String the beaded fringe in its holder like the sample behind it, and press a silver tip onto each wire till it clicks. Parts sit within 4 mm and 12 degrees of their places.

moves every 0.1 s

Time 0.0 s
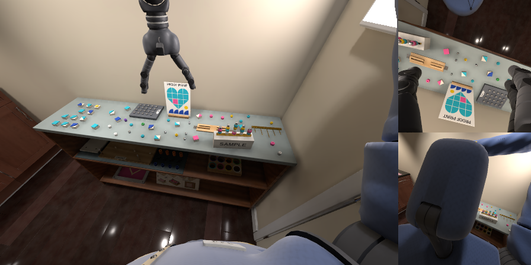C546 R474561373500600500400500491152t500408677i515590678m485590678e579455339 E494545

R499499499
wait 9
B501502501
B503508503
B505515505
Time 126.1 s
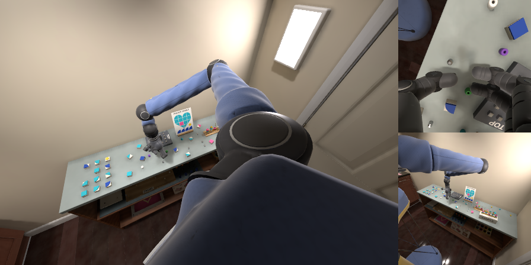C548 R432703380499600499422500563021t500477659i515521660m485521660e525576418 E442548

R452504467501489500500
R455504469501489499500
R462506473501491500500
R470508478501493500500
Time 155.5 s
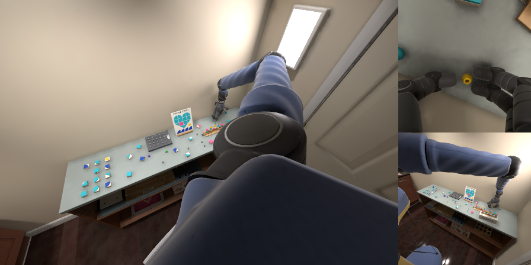C549 R548718493491600502439496421023t500476658i515522660m485522660e587564407 E442548

hold
hold
Rt500507500i500495500m500495500
hold
Rm500495500
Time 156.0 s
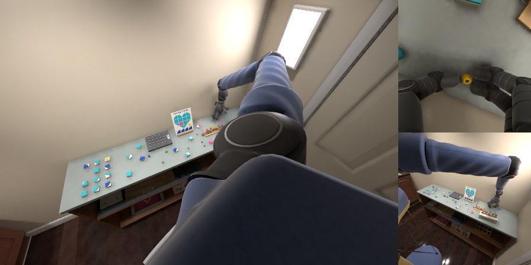C548 R548718493491600502439496421015t500481658i515519659m485519660e586564407 E442548

Rt500503500i500496501m500495500
Ri500496501m500495500
Rt500502501i500496501m500495500
Rt500503500i500496500m500495500
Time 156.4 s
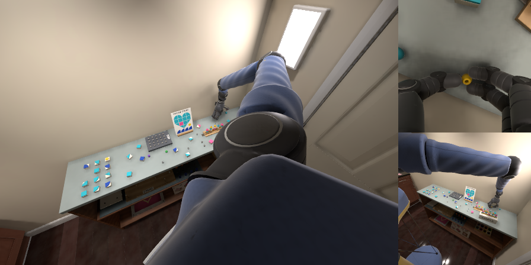C548 R548718493491600502439496421008t500484659i515515660m485513660e586564407 E442548

Rt500499500i500501500m500495500
Rt500500499i500499500m500499499
Rt500502498i500498499m500499498
Rt500502499m500500499
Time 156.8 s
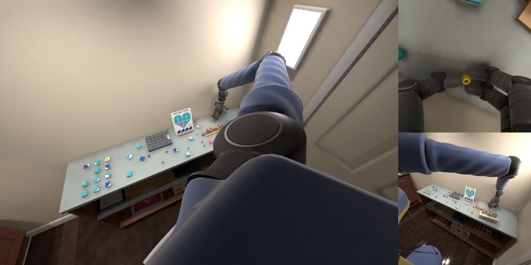C548 R548718493491600502439496421006t500484658i515514659m485511660e586564407 E442548

hold
Ri500499500
hold
hold
R500489496501498500500
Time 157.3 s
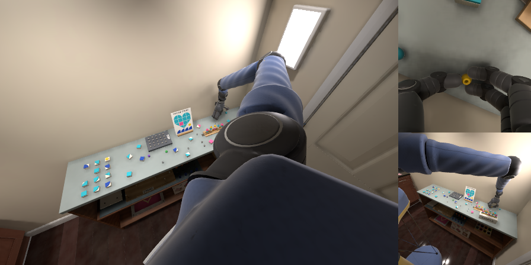C549 R548718493491600502439496421006t500484658i515514659m485512660e586564407 E442548

R500479492501495500500
R500471482500487500500
R498469472499477499500
R498474465499471499500
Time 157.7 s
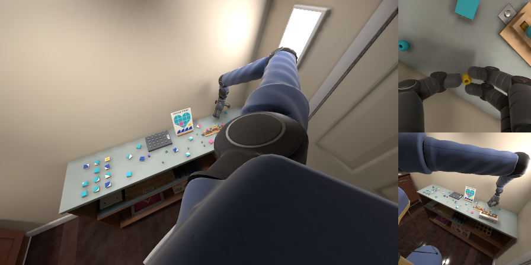C549 R548708486492600501455498410006t500484658i515514660m485512660e596558403 E442548

R497479462499468499500
R497482461499467498500
R497483461499467498500
R497483462499468499500
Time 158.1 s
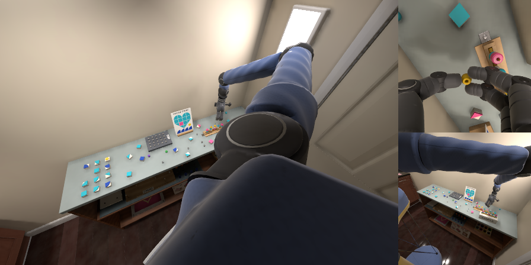C548 R546700470495600498503498400006t500484658i515514660m485512660e605552397 E442548

R497485464500470499500
R498489467500474499500
R499494474499479500500
R498498482499485500500
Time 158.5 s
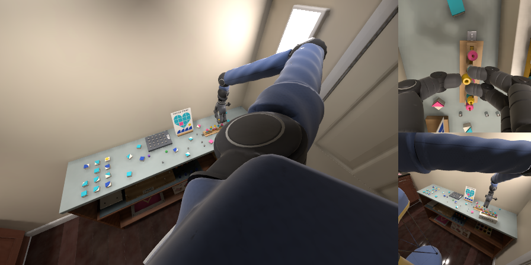C548 R545695457497600497542499409006t500484658i515514660m485512660e611548393 E442548

R499500487500490500500e500504500
R500500493500495500500
hold
hold
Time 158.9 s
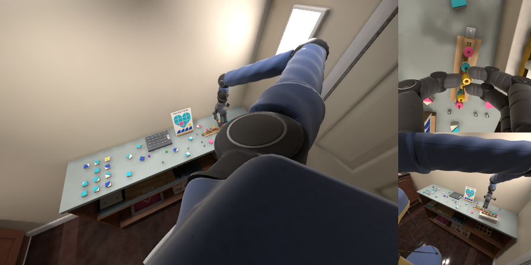C548 R545696454498600497550499414006t500484658i515514660m485512660e612549392 E442548

hold
hold
R501497498
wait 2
R500499499
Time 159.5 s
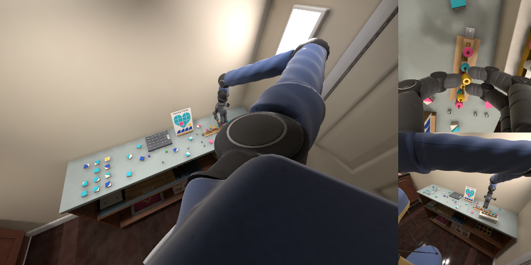C548 R545696454498600497550499413006t500484658i515514660m485512660e613549392 E442548

hold
hold
R500502498
R500508498
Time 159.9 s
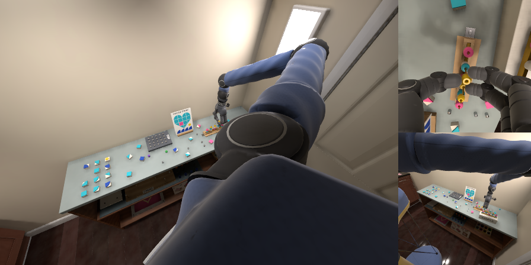C548 R545696454498600497550499413006t500484658i515514660m485512660e612549392 E442548

R500513498
R500514499
R500513498
R500509498
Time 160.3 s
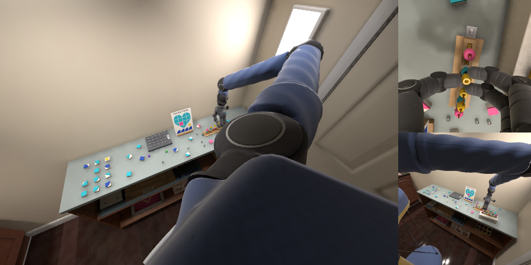C548 R545703454498600497550498413006t500484658i515514660m485512660e609550394 E442548

R500503499
R500499499
hold
hold
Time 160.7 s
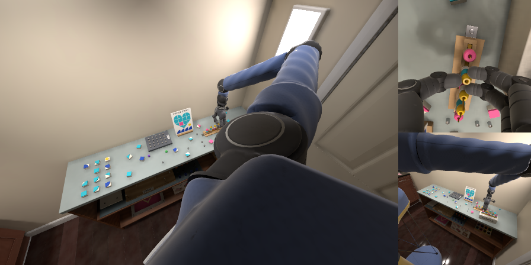C548 R545704454498600497550499413006t500484658i515514660m485512660e609551395 E442548

Rt500501500i500498499
Ri500499500
R500497498t500499500i500501500m500501500
R501495499t500498500i500503500m500503500
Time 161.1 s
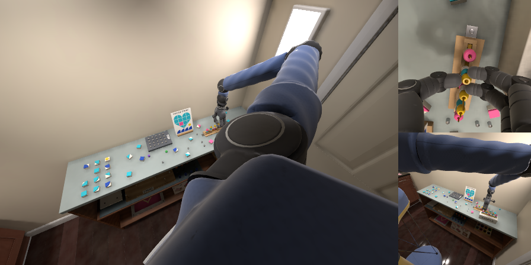C548 R545704454498600497550499413007t500484658i515514660m485512660e609551395 E442548

R502488501500502500500t500496500i500504500m500504500
R503481505500505500500t500495500i500505500m500505500
R509479516499513500500t500494500i500506500m500509500
R515481529499522501500m500507500
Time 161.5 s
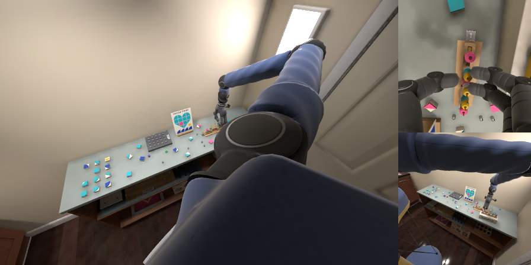C548 R547698458497600497541498409018t500478658i515519660m485518660e611549394 E442548

R519491537499528502500
R521502541499531502500
R522508543499533501500i500501500
R522509543500533501500
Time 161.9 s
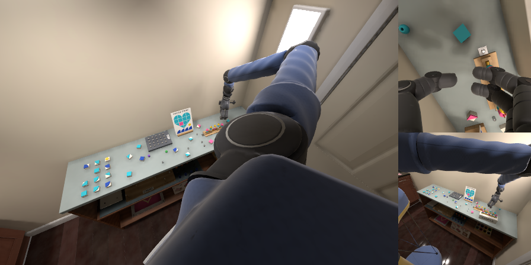C548 R556698476493600496496496400024t500476658i515522660m485522660e606551396 E442548

R521508542501533502500
R523507542502533502500
R522507540502531502500
R520508539502530501500
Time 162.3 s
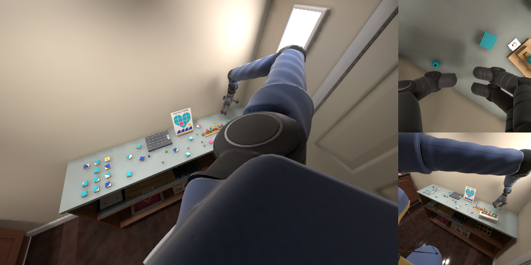C549 R566702495489599501449495414024t500476658i515523660m485522660e598556401 E442548

R517512533502526501500
R513515525502520501500
R509514515502513500500e475515511
R504510507502507500500e480513509
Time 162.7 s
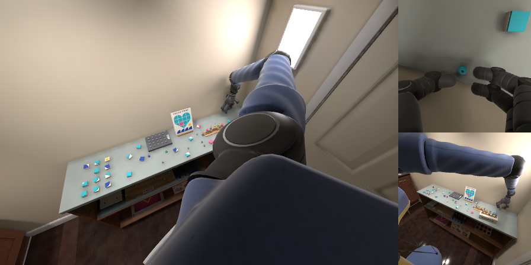C549 R572709506488599505425494434024t500476658i515523660m485522660e590562405 E442548

R501504503e485511507
hold
hold
R501498498
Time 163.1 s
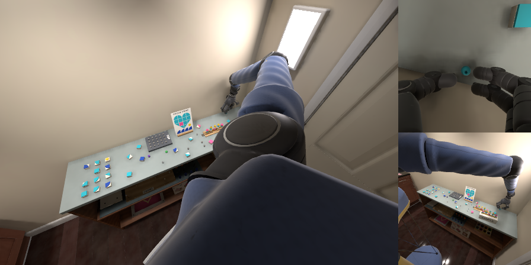C549 R572711508488599506424495436024t500476658i515523660m485522660e588564406 E442548

R500500498
R500507499
R500514499
R500515499
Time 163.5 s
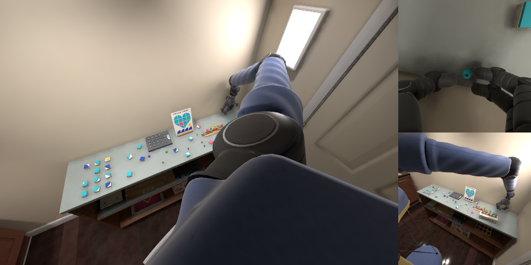C549 R572715508488599506424495436024t500476658i515523660m485522660e586566407 E442548

R500512498
R500505498
hold
Ri500500501
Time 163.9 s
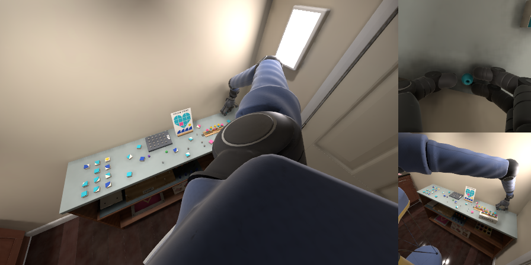C549 R572719508488599506424495436024t500476658i515522659m485522660e585568407 E442548

hold
Rt500504500i500497501m500496500
Rt500505500i500496501m500495500
Ri500496501m500495500
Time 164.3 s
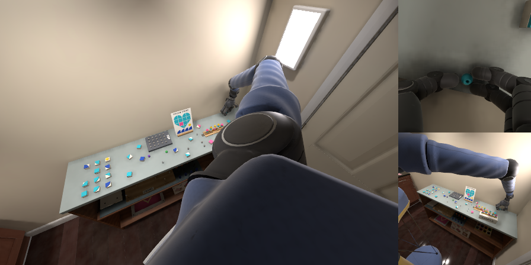C549 R572719508488599506424495436018t500479658i515520659m485520660e585568407 E442548

Rt500503501i500496501m500495500
Rt500503500i500496500m500495500
Rt500503500i500496501m500495500
Rt500504500i500496501m500495500
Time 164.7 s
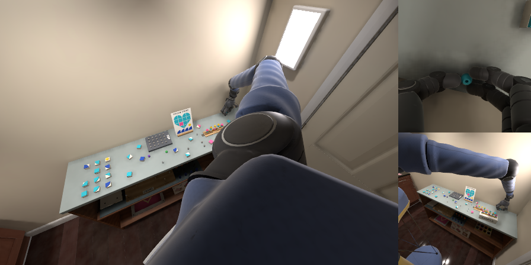C549 R572719508488599506424495436010t500483659i515516659m485513660e584568407 E442548

Rt500498500i500501501m500495500
Rm500495500
Rt500501499i500499500m500499499
Rt500504499i500498500m500499499
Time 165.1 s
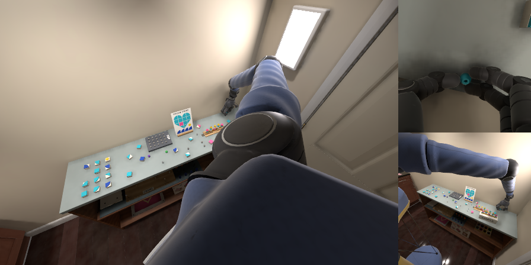C549 R572719508488599506424495436009t500482659i515516659m485511660e584568407 E442548

hold
Rm500498499
Ri500498500
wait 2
R499489497500499500500
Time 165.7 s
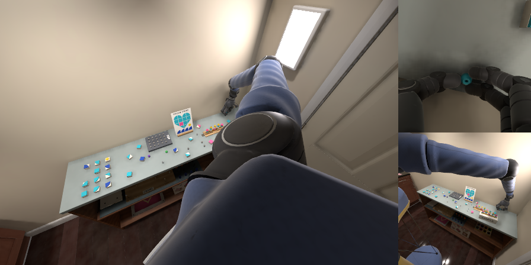C549 R572719508488599506424495436008t500483659i515515659m485511660e584568407 E442548

R497480493500497500500
R491473481500490499500t500502499
R484470469500481499500
R478473459499475500500m500499499
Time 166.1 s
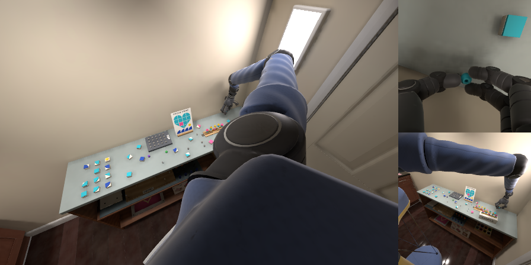C549 R568709501489599505435496424008t500483659i515515660m485511660e594559403 E442548

R474478453499471499500
R472482452499469499500i500498499m500498499
R471482451498469499500e513495493
R472482451498469499500e512497493
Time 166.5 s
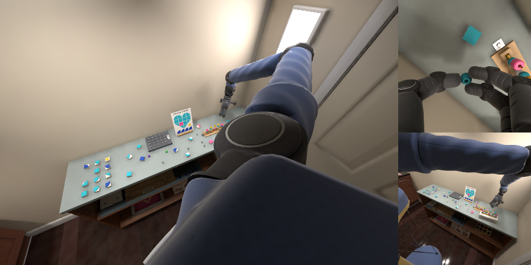C548 R556700481490599500474497403008t500483659i515515660m485511660e605552397 E442548

R471482451499469499500e511497494
R472482452499470499500e507496495
R474483454499471500500e506497496
R478487460499475500500
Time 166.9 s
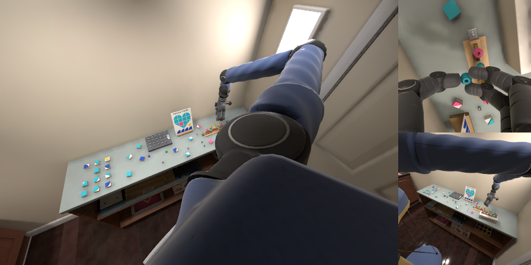C548 R543692461492600497519498402008t500483659i515515660m485511660e612550392 E442548

R482492467499480499500
R486498476499486499500
R491501485499491500500m500499500
R496501492499495500500
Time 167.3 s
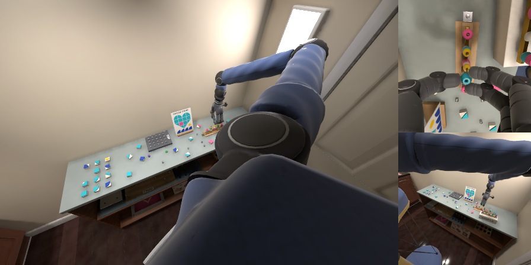C548 R537691451494600495541498409008t500483659i515515660m485511660e612549392 E442548

hold
R501498498499500501500m500499499
hold
hold
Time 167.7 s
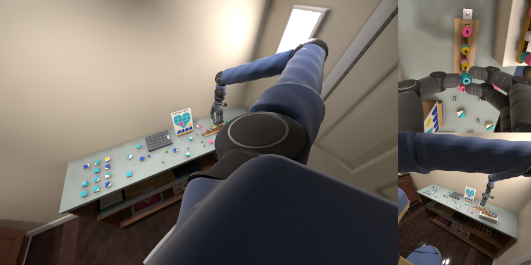C548 R537691450494600494542497409008t500483659i515515660m485511660e612549392 E442548

R500503499
R501508499
R501512499
R500514498
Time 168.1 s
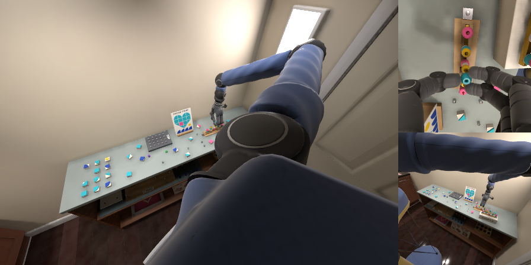C548 R537695450494600493542497409008t500483659i515515660m485511660e611550394 E442548

R500512498
R500509499501500500500
hold
hold
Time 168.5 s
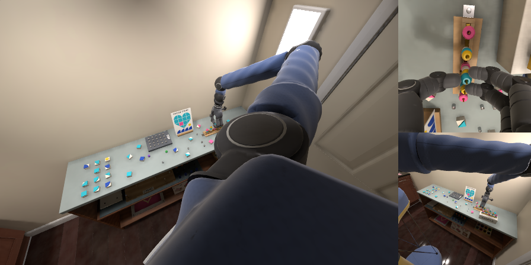C548 R537700450494600494542497409008t500483659i515515660m485511660e609551395 E442548

hold
Rt500501500i500499500
Rt500499500i500499500m500499500
R500497498t500498500i500502500m500502500
